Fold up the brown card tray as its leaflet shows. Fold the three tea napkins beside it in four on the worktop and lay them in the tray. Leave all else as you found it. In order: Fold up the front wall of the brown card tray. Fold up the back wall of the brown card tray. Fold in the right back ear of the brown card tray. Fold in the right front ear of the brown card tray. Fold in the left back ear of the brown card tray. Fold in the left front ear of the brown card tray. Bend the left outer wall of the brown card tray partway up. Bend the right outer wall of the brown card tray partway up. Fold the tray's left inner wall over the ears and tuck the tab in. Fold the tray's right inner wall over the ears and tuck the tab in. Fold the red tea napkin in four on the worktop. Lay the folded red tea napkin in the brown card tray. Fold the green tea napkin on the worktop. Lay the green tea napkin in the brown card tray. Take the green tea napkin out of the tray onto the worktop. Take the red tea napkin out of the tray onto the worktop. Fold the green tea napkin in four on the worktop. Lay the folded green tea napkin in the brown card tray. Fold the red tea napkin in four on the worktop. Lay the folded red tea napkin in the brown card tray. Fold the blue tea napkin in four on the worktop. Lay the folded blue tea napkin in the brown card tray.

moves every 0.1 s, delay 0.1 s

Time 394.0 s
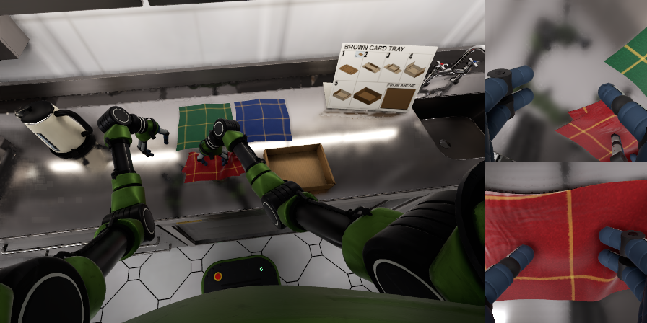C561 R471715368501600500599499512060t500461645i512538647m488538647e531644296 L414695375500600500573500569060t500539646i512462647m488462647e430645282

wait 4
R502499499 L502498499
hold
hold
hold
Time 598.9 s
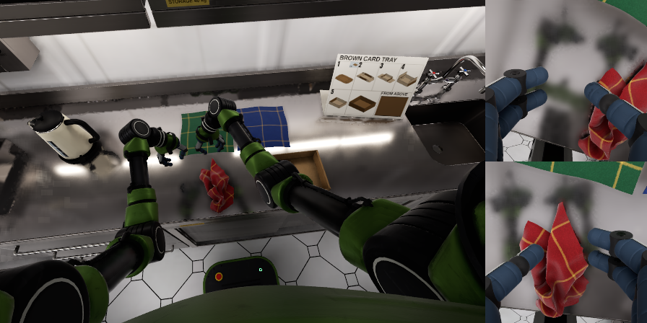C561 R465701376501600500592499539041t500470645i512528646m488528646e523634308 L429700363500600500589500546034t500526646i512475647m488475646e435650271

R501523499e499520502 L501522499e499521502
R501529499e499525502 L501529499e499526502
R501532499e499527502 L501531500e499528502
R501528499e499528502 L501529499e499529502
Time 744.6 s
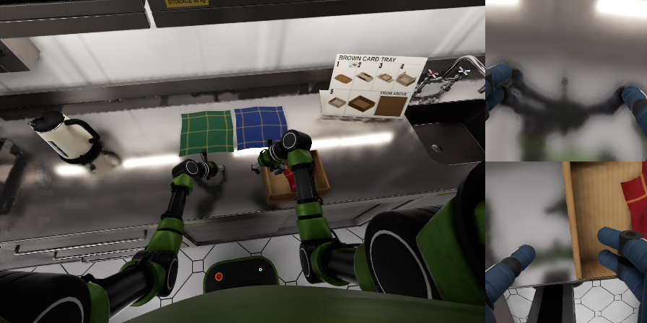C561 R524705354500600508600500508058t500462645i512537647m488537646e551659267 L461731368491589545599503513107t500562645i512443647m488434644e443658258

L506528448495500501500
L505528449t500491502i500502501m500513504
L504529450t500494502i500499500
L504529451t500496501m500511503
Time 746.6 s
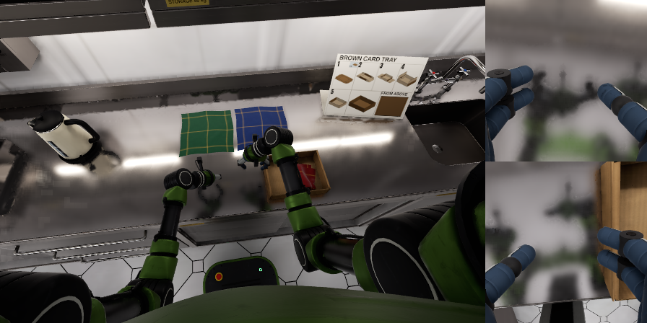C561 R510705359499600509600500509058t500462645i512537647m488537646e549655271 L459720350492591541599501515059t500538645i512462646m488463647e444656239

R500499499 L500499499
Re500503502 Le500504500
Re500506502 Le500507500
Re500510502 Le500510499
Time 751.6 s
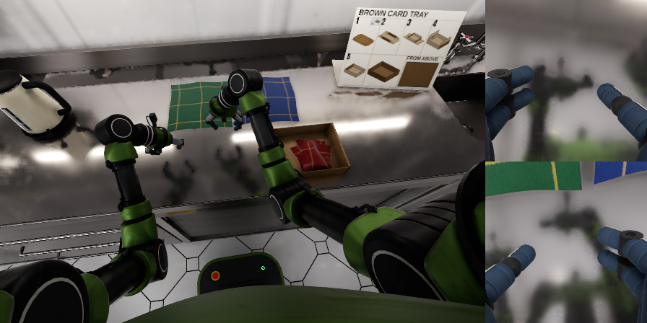C561 R478665375500599515600499507058t500462645i512537647m488537646e528644295 L428669352495595531599499516058t500538646i512463646m488463646e433655257

R452508539498499500500 L471499506497499500500
R457508536 L473499505497499500500
R462508531498499500500 L475499505
R470509525 L478499504498500500500
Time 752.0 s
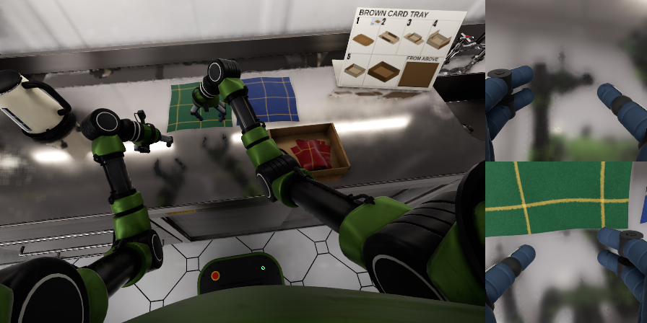C561 R463668387500599512600499508058t500462645i512537647m488537646e519632307 L418669354495596528599500517058t500538646i512463646m488463646e429653262

R477510519499499501500 L481499504498500500500
R483512514499499501500 L483499503
R488513510 L486499502498499500500
R491514507 L487499502
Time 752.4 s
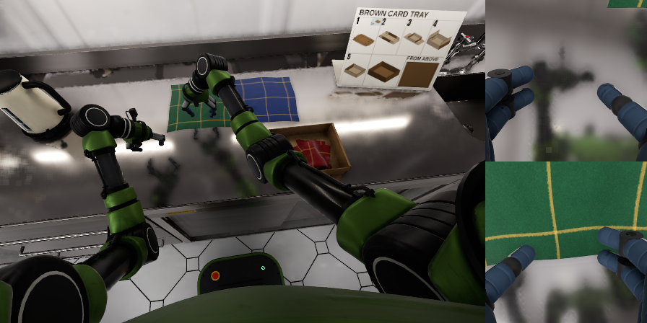C561 R455671394500599510600499509058t500462645i512537647m488537646e514622314 L412670355496597526599500517058t500538646i512463646m488463646e427651265

R494515505499500500500 L489499501
R496516504 L491499501
R498515502 L493499501
R499511501 L495499501
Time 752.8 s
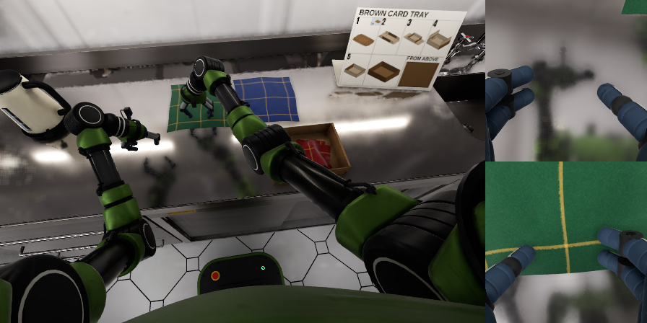C561 R452676397500600509600499510058t500462645i512537647m488537646e511617317 L407670356496597524598500518058t500538646i512463646m488463646e425650267

hold
hold
hold
R502499498
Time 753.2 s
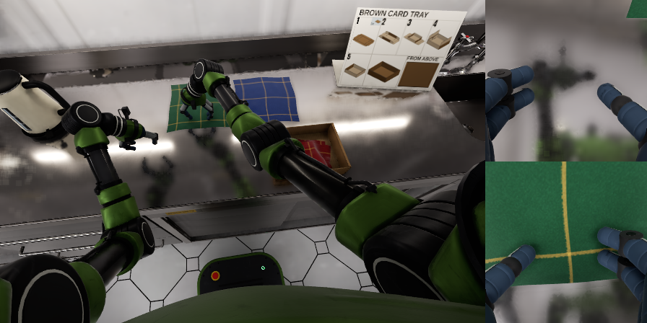C561 R451679397500600509600499510058t500462645i512537647m488537646e511615318 L406669356496597524598500518058t500538646i512463646m488463646e424650267

hold
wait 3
L502499499
R503498498 L503499499
hold
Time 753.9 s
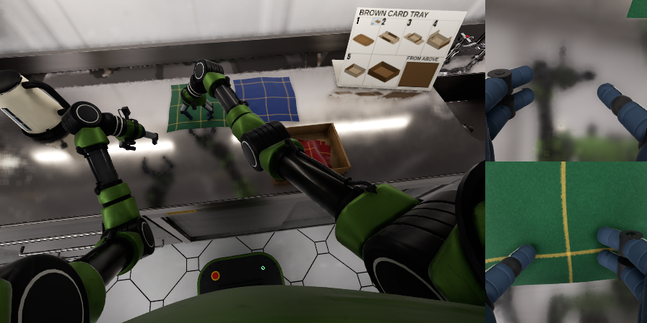C561 R452679397500600509600499510058t500462645i512537647m488537646e511615318 L406670357495597524598500518058t500538646i512463646m488463646e424650267

hold
hold
hold
R501500499
R501502499498499500500
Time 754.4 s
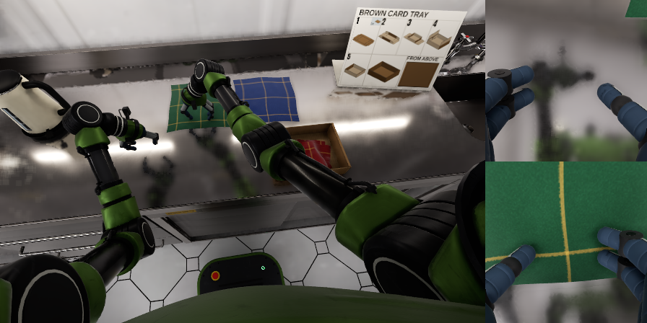C561 R452679397500600509600499510058t500462645i512537647m488537646e511616318 L406670357495597524598500518058t500538646i512463646m488463646e424650267

R501504500497500499500
R501505500496500499500
R502506500496500499500
R502505499
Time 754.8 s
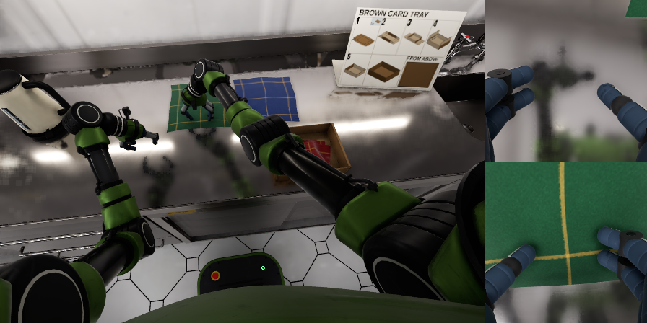C561 R452680397501600506599498510057t500462645i512537647m488537646e510612320 L406670357495597524598500518058t500538646i512463646m488463646e424650267

R503505498498500499500t500499500 L501499499
R503504498
R502503497
Rt500499501m500500501
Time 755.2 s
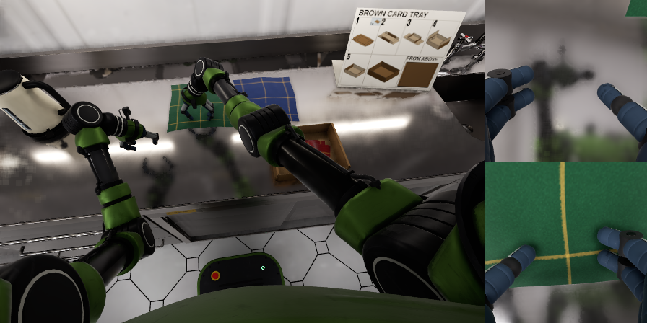C561 R452681398501600504599499510058t500462645i512537647m488537646e509606323 L406669357495597524598500518058t500538646i512463646m488463646e424650268

R502502497
hold
hold
Rt500505500i500495500m500495500 L501499499
hold
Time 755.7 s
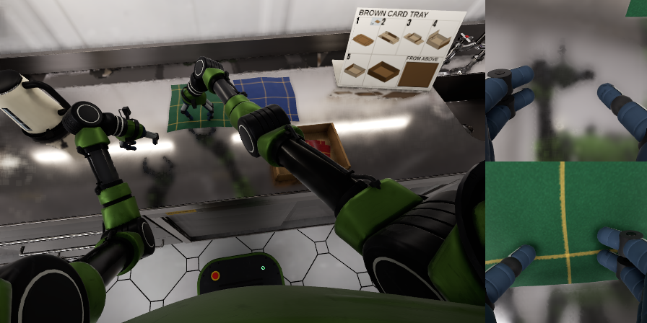C561 R452680398501600503599498510057t500462646i512537647m488537647e509606323 L406669357495597524598500518058t500538646i512463646m488463646e424650268

Rt500505500i500495500m500495500
Rt500505500i500495500m500495500
Rt500505500i500494500m500495500
Rt500505500i500494500m500495500
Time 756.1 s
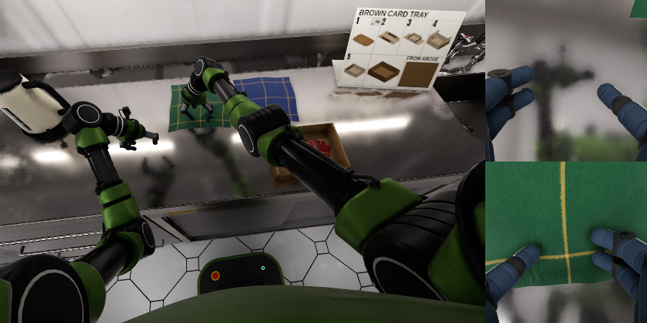C561 R452680398501600504599498510046t500468645i512530647m488531647e509606323 L406669357495597524598500518058t500538646i512463646m488463646e424650268

Rt500505500i500494500m500495500
Rt500505500i500494500m500495500
Rt500505500i500494500m500495500
Rt500504500i500494500m500495500
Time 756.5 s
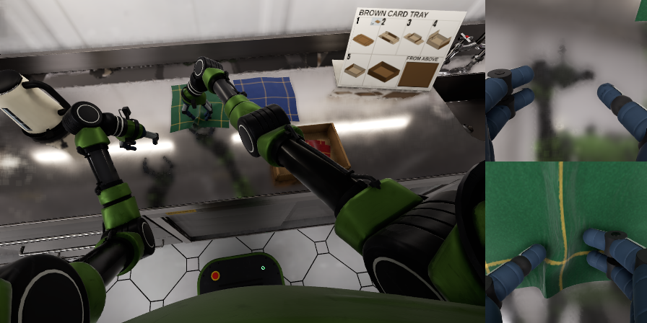C561 R452680398501600504599498510034t500473645i512523647m488526647e509606323 L406669357495597524598500518058t500538646i512463646m488463646e424650268

Rt500504500i500494500m500495500
Rt500504500i500494500m500495500
Rt500504500i500494499m500495500
Rt500504500i500494499m500495500
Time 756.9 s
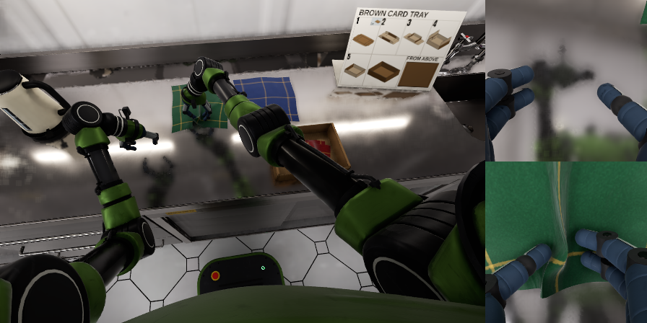C561 R452680398502600504599498510023t500478645i512516647m488520646e509606323 L406669357495597524598500518058t500538646i512463646m488463646e424650268

R503503497t500503501i500495500
Rt500503500i500496500m500496500
Rt500504500i500496500m500496500
Ri500495500m500496500
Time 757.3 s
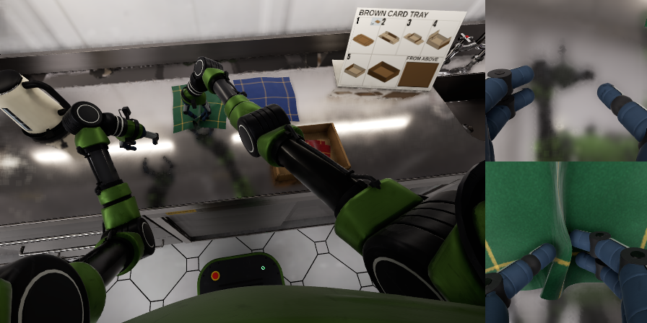C561 R452681398501600504599498510014t500482645i512511647m488515646e509606323 L406669357495597524598500518058t500538646i512463646m488463646e424650268

Rt500503500i500495500m500496500
Rt500503501i500496500m500496501
Rt500503501i500496501
Rt500503501i500496501m500496501
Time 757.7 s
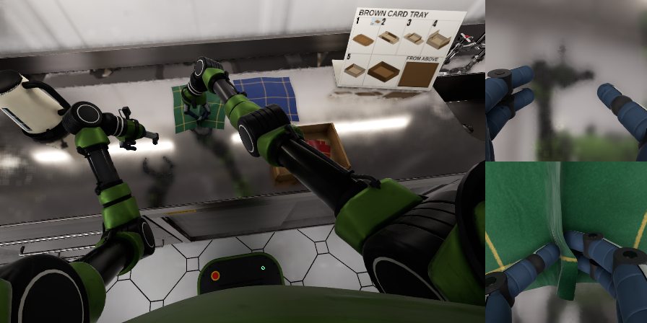C561 R452680398502600504599498510004t500486645i512505646m488510646e509606323 L406669357495597524598500518058t500538646i512463646m488463646e424650268

Rt500504500i500495500m500495500
R502503497t500505500m500495500
Rt500501500m500494500
Ri500497499m500494500
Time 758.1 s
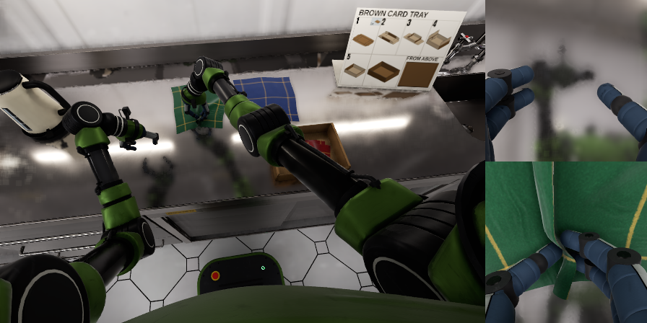C561 R452680398502600504599498510000t500488646i512504648m488507647e509606323 L406669357495597524598500518058t500538646i512463646m488463646e424650268

R503503496t500507497i500493497m500495498
Rt500519491i500485492m500488493
R502503496t500529484i500477487m500480488
Rt500531481i500475485m500477486
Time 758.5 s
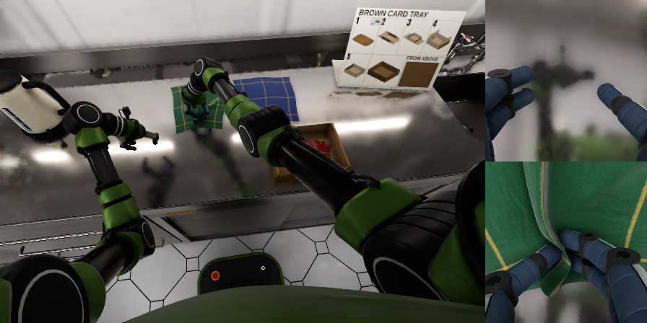C561 R452680398502600504599498510000t500488646i512503647m488504647e509606323 L406669357495597524598500518058t500538646i512463646m488463646e424650268

hold
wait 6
R502503497
hold
hold
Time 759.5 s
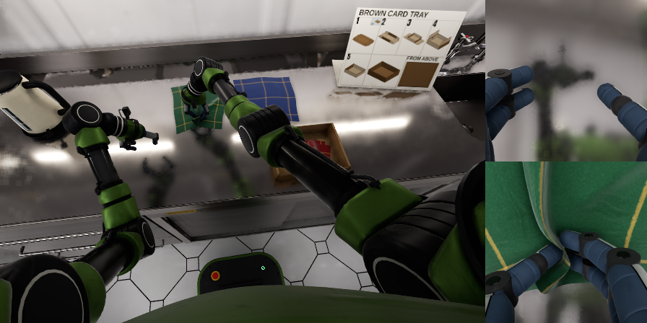C561 R452680398502600504599498510000t500488645i512503647m488504646e509607323 L406669357495597524598500518058t500538646i512463646m488463646e424650267

hold
R502502497
hold
hold
hold
R503503497
hold
hold
R502502497
hold
hold
R502503497
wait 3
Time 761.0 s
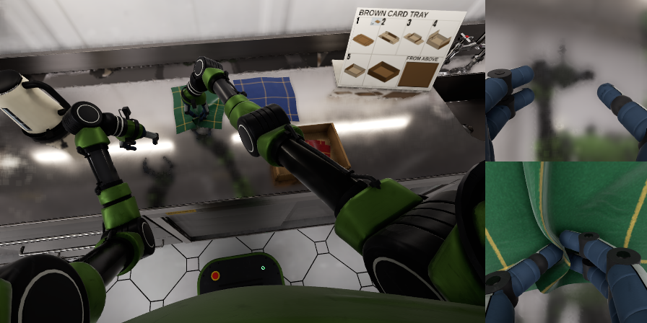C561 R452680398502600504599498510000t500488645i512503647m488504646e509606323 L406669357495597524598500518058t500538646i512463646m488463646e424650268

R503501495500500500500
R503500493501500501500
R503499491 L501499500499500500500
R503497490
